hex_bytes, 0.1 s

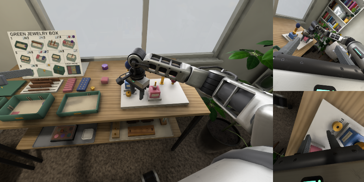R 3 417 379, 0 100 1, -72 0 69, 50. L -308 169 217, 92 7 39, 39 -42 -82, 110. Camera 1254, 0 72 69, 100 0 0

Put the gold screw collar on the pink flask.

80C8947E47F47A96618BE800800800800800800000
